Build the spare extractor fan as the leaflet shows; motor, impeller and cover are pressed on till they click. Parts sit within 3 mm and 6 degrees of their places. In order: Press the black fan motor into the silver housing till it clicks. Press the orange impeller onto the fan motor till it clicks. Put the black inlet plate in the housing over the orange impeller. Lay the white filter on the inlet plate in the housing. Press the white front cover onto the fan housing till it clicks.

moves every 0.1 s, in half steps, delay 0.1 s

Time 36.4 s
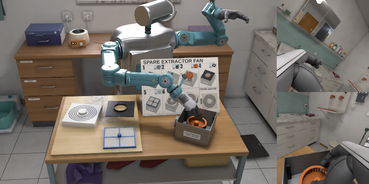C531 R570704540550584519540496408036t515512625i515583625m506544574e466673575 L637628651504511401400505497096t515512623i521394624m504394625e641683729

R413468536506490491500t500481500i500518500
R394494545507486490500t500486500i500513500e378508512
R387508548507486490500t500492499
R385514549507486492500
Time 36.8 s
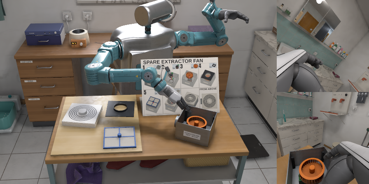C531 R550701548554580525546497412064t515492624i515601625m506544574e442674578 L637628651504511401400505497096t515512623i521394624m504394625e641683729

R386514551507486492500
R386514551506486495500
R386514551505486496500
R386514551504486499500
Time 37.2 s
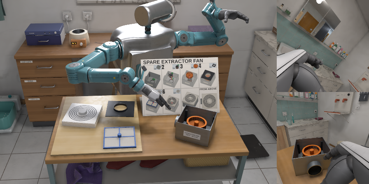C531 R526703559555577533554497416065t515492624i515600626m506544574e418677589 L637628651504511401400505497096t515512623i521394624m504394625e641683729

R386514551503486500500
R386514551502486503500
R387514552501486504500
R389512551499484506500
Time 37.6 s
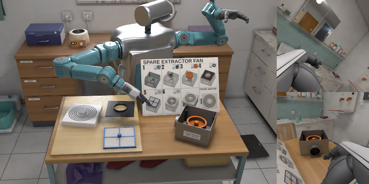C531 R502706570551577538562499421065t515492624i515600626m506544574e400676607 L637628651504511401400505497096t515512623i521394624m504394625e641683729

R388512550496484508500
R392516549496486508500e451486600
R404524545496488508500e466496586
R424532535498490507500
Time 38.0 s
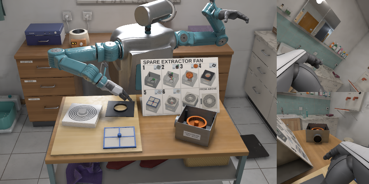C531 R480709580543581540569499427065t515492624i515600626m506544574e390673627 L637628651504511401400505497096t515512623i521394624m504394625e641683729

R453534520
R477530509
R492518503
hold
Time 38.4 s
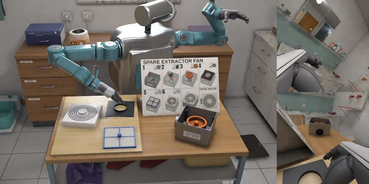C531 R473715583541582541570500429065t515492624i515600626m506544574e388673633 L637628651504511401400505497096t515512623i521394624m504394625e641683729

hold
R510514507t500502500
R519532516t500506501i500498500
R523548518t500506501i500498500
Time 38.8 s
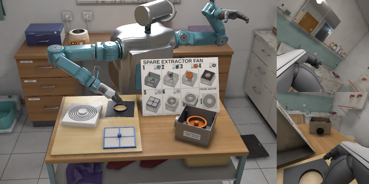C531 R475718585541582541571500429062t515494624i515599626m506544574e388673632 L637628651504511401400505497096t515512623i521394624m504394625e641683729

R519554516t500506500
R511548512
R504538505t500503499
R500522500t500504500i500507498
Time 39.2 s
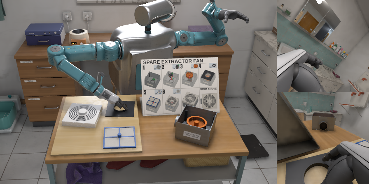C531 R478728587541582541571500429053t515500624i516593627m506544574e389673630 L637628651504511401400505497096t515512623i521394624m504394625e641683729

Rt500505500i500508498
Rt500503501i500506499
Rt500509501i500497501m500500498
Rt500514500i500488502m500500497
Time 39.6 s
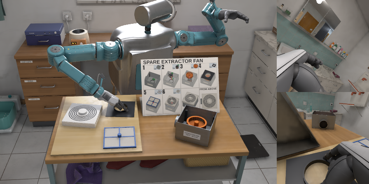C531 R478729587541582541570500429051t516504625i516598626m506544574e389673630 L637628651504511401400505497096t515512623i521394624m504394625e641683729

Rt500515499i500486502m500500497
Rt500514499i500487502m500500497
Rt500515499i500486501m500500497
Rm500500497
Rm500500497
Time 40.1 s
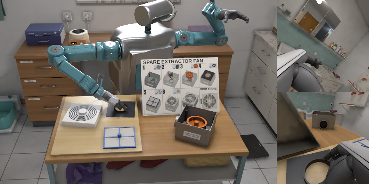C531 R478729587541582541570500429047t516508625i515595626m506544569e389673630 L637628651504511401400505497096t515512623i521394624m504394625e641683729

Rm500500497
R500488497
R498470494m500500497
R496442488
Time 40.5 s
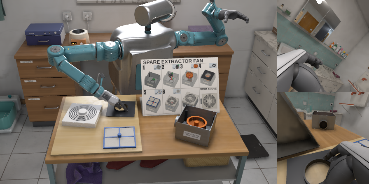C531 R478726586541582541571500429047t515508625i515595626m506544566e389673630 L637628651504511401400505497096t515512623i521394624m504394625e641683729

R495412484
R497392472m500501498
R501384460
R510390443500504500500
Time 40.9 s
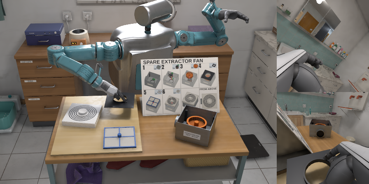C531 R477705581541582541570500429047t515508625i515595626m506545563e389672628 L637628651504511401400505497096t515512623i521394624m504394625e641683729

R521406423500510500500
R535430405500514500500
R548452393499516498500
R560468392499516498500
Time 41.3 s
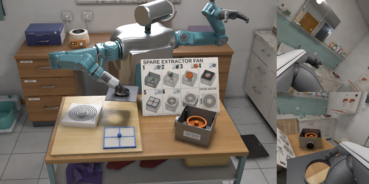C531 R484690562544582537564500423047t515508625i515595626m506545563e398673610 L637628651504511401400505497096t515512623i521394624m504394625e641683729

R573476397500518500500e572498405
R589484408498518501500e576492417
R603492420498518501500
R612502436499518498500
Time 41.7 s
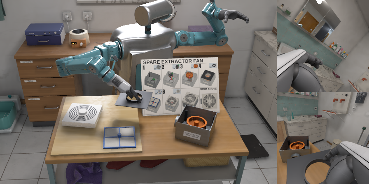C531 R502685542548582532554501416047t515508625i515595626m506545563e414672592 L637628651504511401400505497096t515512623i521394624m504394625e641683729

R620512450497518500500
R623518462497516500500
R627522474498514501500e590492457
R628526486498512501500e590490464
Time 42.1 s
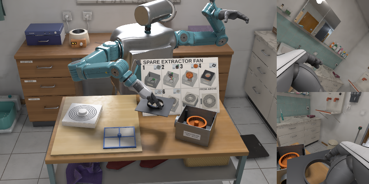C531 R527688534551582527545501411047t515508625i515595626m506545563e433671581 L637628651504511401400505496096t515512623i521394624m504394625e641683729

R630530495497512500500
R627534501499510498500
R625536508499510498500
R618540516
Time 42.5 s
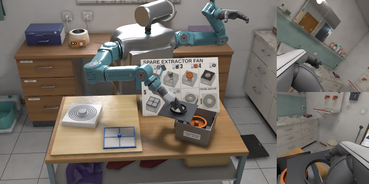C531 R554694533553582523538501407047t515508625i515595626m506545563e454671576 L637628651504511401400505496096t515512623i521394624m504394625e641683729

R605546522e586508496
R579544524
R549534523497498500500
R523522518
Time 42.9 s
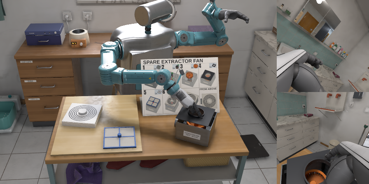C531 R571702538553582522537501407047t515508625i515595626m506545563e468673575 L637628651504511401400505497096t515512623i521394624m504394625e641683729

R508510507500498500500
R501502502
hold
hold
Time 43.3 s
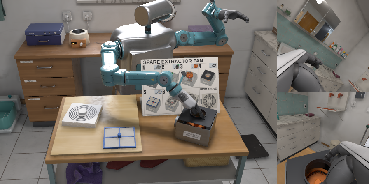C531 R572704539553582522538501408047t515508625i515595626m506545563e468674575 L637628651504511401400505497096t515512623i521394624m504394625e641683729

R500502500
R498506501
R500510503502500499500
R500510503
R498510501
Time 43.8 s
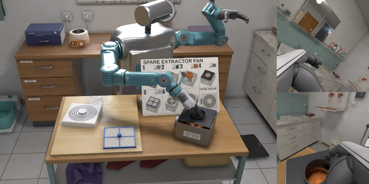C531 R572705539553581523538501408047t515508625i515595626m506545563e468675575 L637628651504511401400505497096t515512623i521394624m504394625e641683729

R498510501
R500510500
R500510500
R500512500
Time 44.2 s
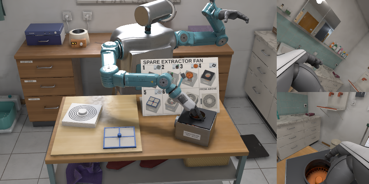C531 R572707540553581523538501408047t515508625i515595626m506545563e468676575 L637628651504511401400505497096t515512623i521394624m504394625e641683729

R500512500
R500510500
R500510500
R500510500
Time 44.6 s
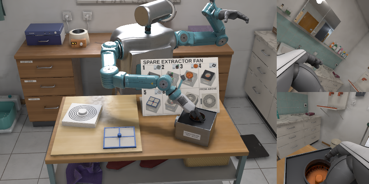C531 R572710540553581523538501408047t515508625i515595626m506545563e467677575 L637628651504511401400505497096t515512623i521394624m504394625e641683729

R500510500
R500510500
R500512500
R500510500
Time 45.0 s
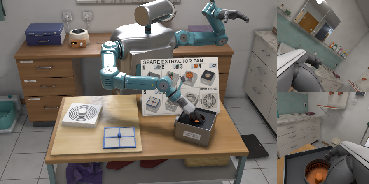C531 R572712540553581523538501408047t515508625i515595626m506545563e467679575 L637628651504511401400505497096t515512623i521394624m504394625e641683729

R500510500
R500508500
hold
hold
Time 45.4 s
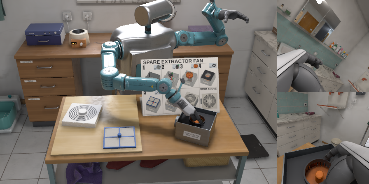C531 R572714540553581523538501408047t516508625i515595626m506545563e467679575 L637628651504511401400505497096t515512623i521394624m504394625e641683729

Rt500508500i500493501
Rt499500500i499500500
Rt500499500i500501500
Rt500498500i500501500
Rt499497500i500502500
Rt499497500i500502500
Rt499487500i500507498m500499504
R498502501t498484499m500498507
